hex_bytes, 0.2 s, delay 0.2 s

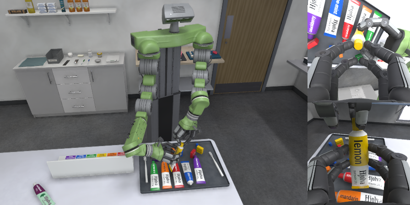R 109 852 808, 91 35 21, 23 -3 -97, 31, tips 18 -24 145, 18 24 146, -18 26 146, -18 -25 145. L 128 789 834, -34 93 -12, -84 -36 -41, 19, tips 20 17 146, 18 -18 147, -18 -8 144, -18 8 144. Base. Camera 1005, -1 55 84, 100 1 0

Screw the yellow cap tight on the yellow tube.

800800800800800800DEB8008008008008008008008008008008008008087B46FD807807677CB68008008008008008008007EB80880080E806800800800
